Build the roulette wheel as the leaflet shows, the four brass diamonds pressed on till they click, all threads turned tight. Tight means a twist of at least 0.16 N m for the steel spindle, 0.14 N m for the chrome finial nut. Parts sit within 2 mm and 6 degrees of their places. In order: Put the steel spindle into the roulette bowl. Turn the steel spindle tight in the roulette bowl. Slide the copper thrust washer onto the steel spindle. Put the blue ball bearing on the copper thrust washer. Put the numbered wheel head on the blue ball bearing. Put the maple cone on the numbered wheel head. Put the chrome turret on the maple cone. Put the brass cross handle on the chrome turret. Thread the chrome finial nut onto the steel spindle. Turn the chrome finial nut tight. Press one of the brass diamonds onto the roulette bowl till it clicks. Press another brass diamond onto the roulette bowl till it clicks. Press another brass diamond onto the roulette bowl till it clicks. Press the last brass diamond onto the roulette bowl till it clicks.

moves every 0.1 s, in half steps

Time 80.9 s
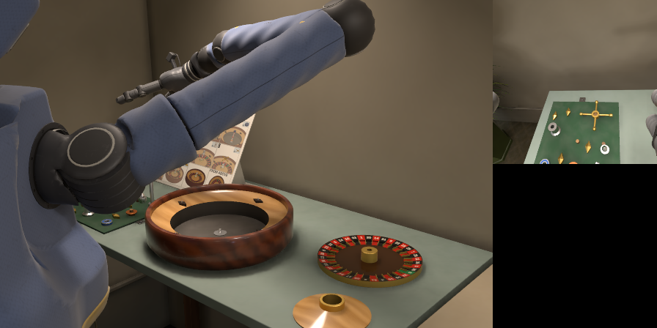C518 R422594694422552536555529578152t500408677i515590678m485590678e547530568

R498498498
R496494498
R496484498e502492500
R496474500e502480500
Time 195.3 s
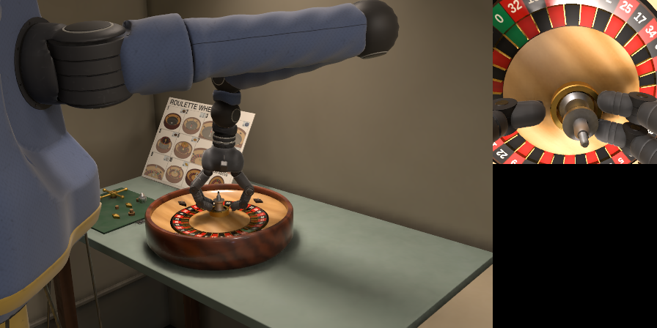C518 R477656635491600499400491500045t500462659i515530660m485529660e559531568

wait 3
Rt500502499
hold
Rt500502499
Rt500502499
R496492498t500499499i500503500m500503500
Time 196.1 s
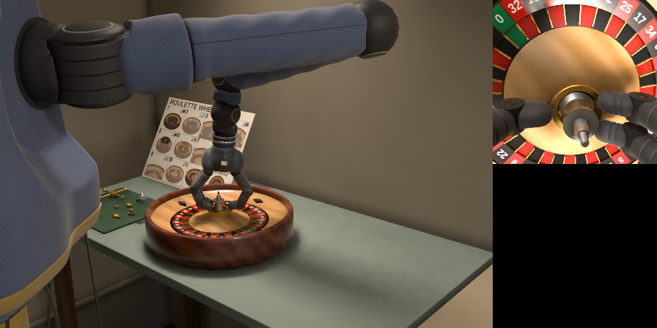C518 R477655635491600499400490500039t500468659i515530660m485529660e559531568

R496466498
R492438503504500499500t500499499m500503500
R471430519521500493500t500499500e503470490
R447442536542500487500e495478505
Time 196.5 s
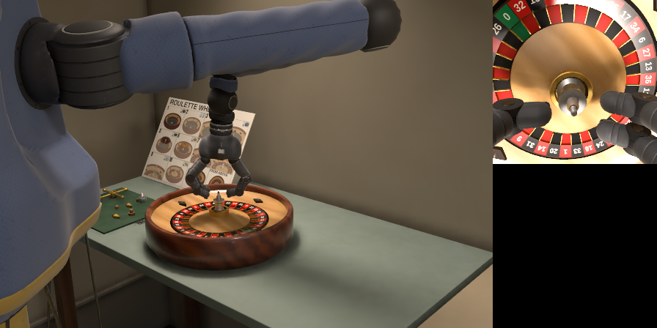C518 R475645637493600506400493499043t500467658i515532660m485532660e559527566

R427472549554500487500t500499501e491504521
R418498560558498491500e485532538
R411512567555498497500e480546546
R408516573550498502500
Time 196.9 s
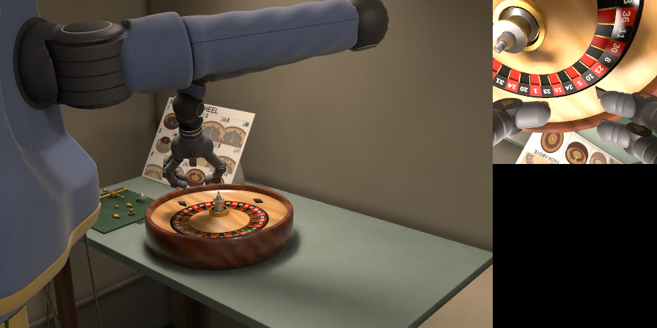C518 R458642651499590544400500497044t500466659i515533660m485533660e554530577

R408518573542496505500
R408518573535496508500e484578532
R406520573525496511500e475568537
R408520575513496512500e464550550
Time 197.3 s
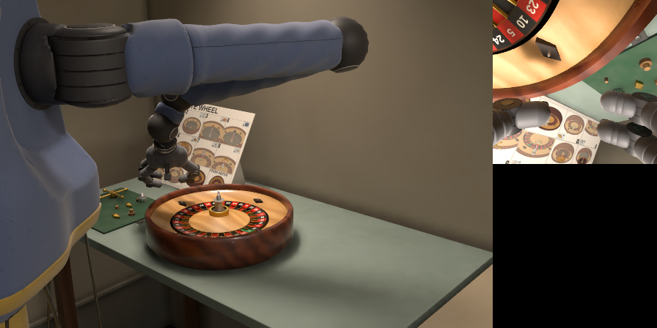C518 R438646668494576565400496495044t500466659i515533660m485533660e547543590

R408520577505494511500e455540557
R407520579499494510500e448536562
R410520577485496508500e434530574
R414522576471498506500e414508588
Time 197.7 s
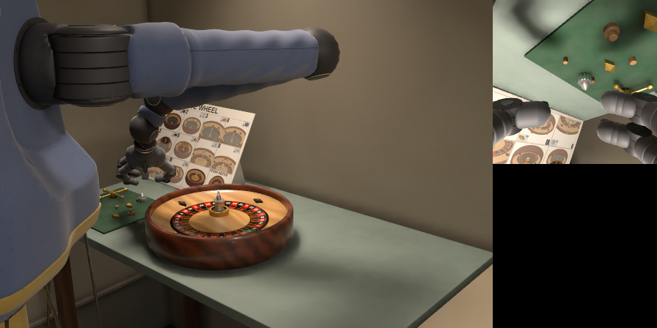C518 R418651686487578562401489492044t500466659i515533660m485533660e532549607

R421520571459498503500e400486594
R427516565452498498500e385476597
R432514560448500496500e375480593
R437512555452500494500
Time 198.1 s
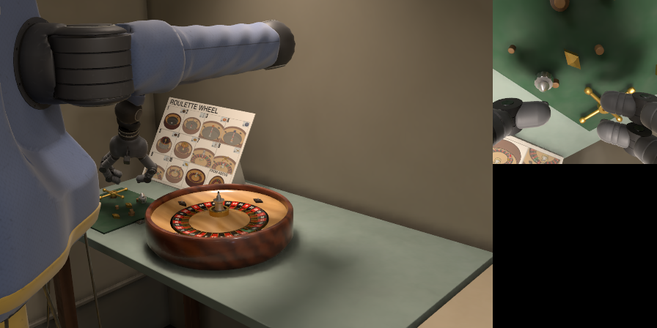C518 R402657700486594532401487495044t500466659i515533660m485533660e508545628

R441512553459500493500
R443514551463500493500
R444516545470500494500
R449516540482500496500
